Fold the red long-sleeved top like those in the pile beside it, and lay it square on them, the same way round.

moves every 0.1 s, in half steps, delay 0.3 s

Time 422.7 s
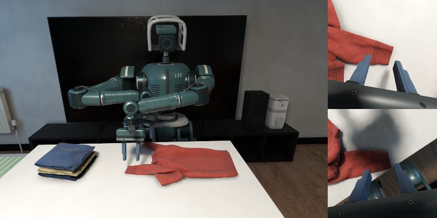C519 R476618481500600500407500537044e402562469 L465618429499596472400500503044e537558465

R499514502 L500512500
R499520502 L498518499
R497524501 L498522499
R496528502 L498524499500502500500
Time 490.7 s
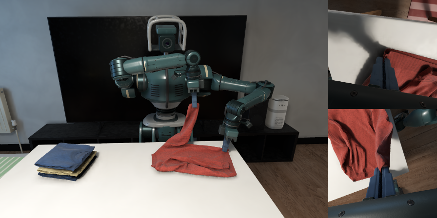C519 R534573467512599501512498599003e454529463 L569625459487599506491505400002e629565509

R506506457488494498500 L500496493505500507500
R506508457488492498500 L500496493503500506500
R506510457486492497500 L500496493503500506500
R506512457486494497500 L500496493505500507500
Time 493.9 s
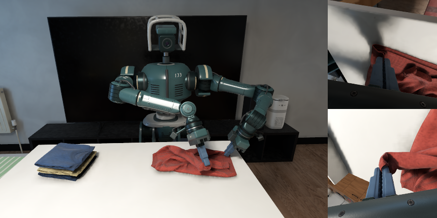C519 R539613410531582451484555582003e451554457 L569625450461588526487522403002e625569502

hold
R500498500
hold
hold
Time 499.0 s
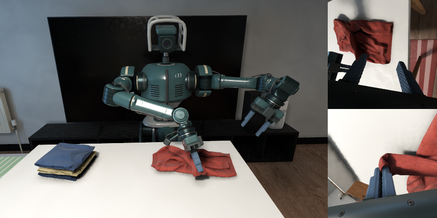C519 R534614407532580449499553585003e446555457 L586589439450586506582550471058e629557508

R512474516514518496500
R512478516514518496500
R513482517515520495500
R515484518514524492500
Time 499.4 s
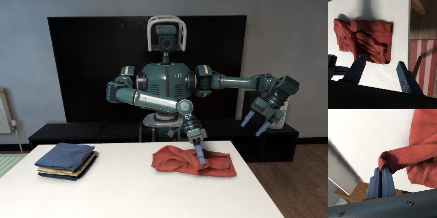C519 R536608410528585455512544589003e449552457 L587589439450586506582550471058e629557508

R514484520515526490500
R513484521513526489500
R514486524513526489500
R516488525512526491500
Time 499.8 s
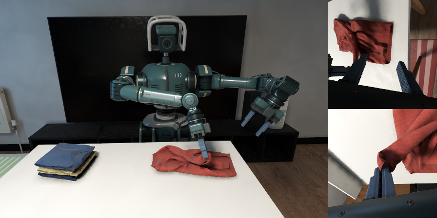C519 R539604414525588460530533590003e453551458 L587589439450586506582550471058e629557508

R514490524512526491500
R516492525515526490500
R515494527515526490500
R515498527512526491500
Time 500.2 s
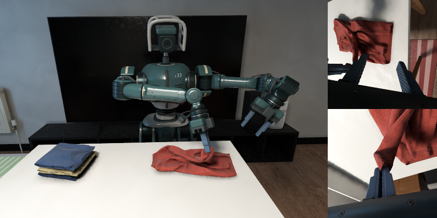C519 R543601420525590463549521584003e456550458 L587589439450586506582550471058e629557508

R516502528512524491500
R518504529510524490500
R517508531510526490500
R516512532512526491500
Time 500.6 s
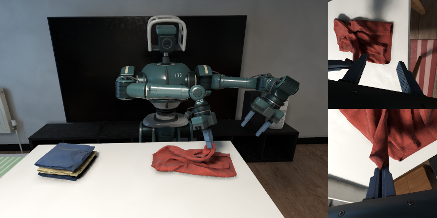C519 R546601426525591468566508575003e459550459 L587589439450586506582550471058e629557508

R516514532512526491500
R516516532510526490500
R517516531510526490500
R516518528513526489500
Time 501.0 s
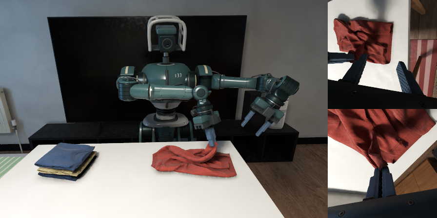C519 R550603433525592471580497560003e461552459 L587589439450586506582550471058e629557508

R514520524512524491500
R513520521509522492500
R512522519507520492500
R512524516507518492500
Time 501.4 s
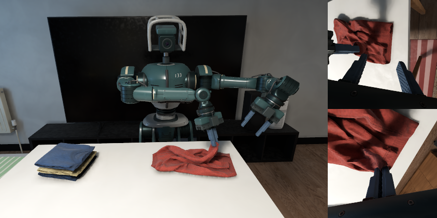C519 R554607439527593474589486543003e463555459 L587589439450586506582550471058e629557508

R513528514508518493500
R511530513507518495500
R510534510506518494500
R510536510506518494500
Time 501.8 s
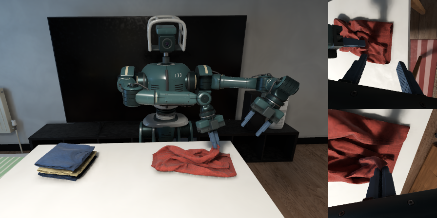C519 R556612443529593476594478528003e465559460 L586589439450586506582550471058e629557508

R508532509507516495500
R506524506505512496500
R502516501504506498500
R500508500501502498500
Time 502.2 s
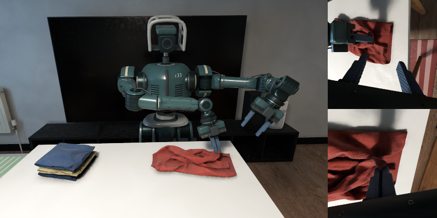C519 R559620445529593476595474514003e467563461 L587589439450586506582550471058e629557508

hold
hold
hold
R503500499
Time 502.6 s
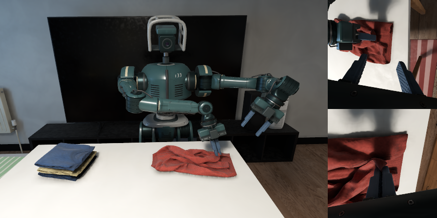C519 R559622445530593477595472511003e467565461 L587589439450586506582550471058e629557508

R505502499
R509506500503500499500
R512508502
R513506501
R512506500
R509506500501502498500
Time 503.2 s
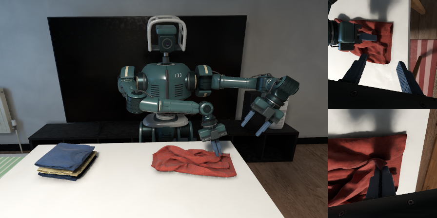C519 R560623445530593478595472511003e469566462 L587589439450586506582550471058e629557508

R506504501
R504502500
hold
R500500500502500501500
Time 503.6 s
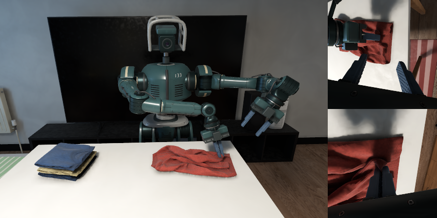C519 R563624445530593478595471510003e471567462 L587589439450586506582550471058e629557508

hold
R500500500500500500500
R500500500500500500521
hold
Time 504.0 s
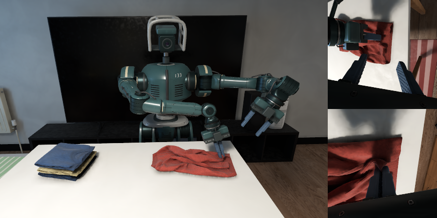C519 R563624445530593478595471510003e472567463 L586589439450586506582550471058e629557508

hold
hold
hold
R500494500
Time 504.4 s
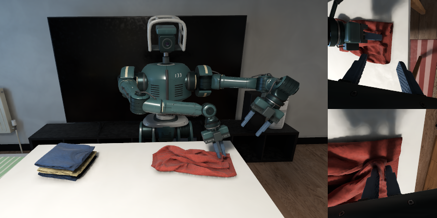C519 R563624445530593479595471510023e472567463 L587589439450586506582550471058e629557508

R500488500
R499482502
R500478504500500500505
R500474504499498502500
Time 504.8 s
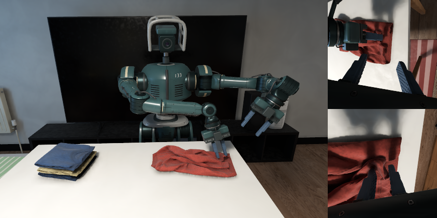C519 R563623445530593479595471510024e472566462 L587589439450586506582550471058e629557508

R497472505499494502503
R491470508499486506500
R479468509497480510504
R468464512497476510500
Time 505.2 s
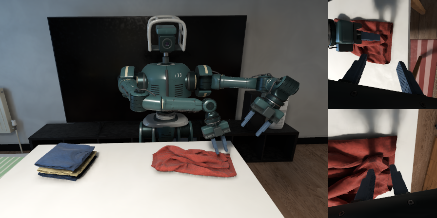C519 R563618446530593479595472512032e471563462 L587589439450586506582550471058e629557508

R458462513499476511503
R449464512499476511500
R445466512499476511503
R442470513499476511500e455468490
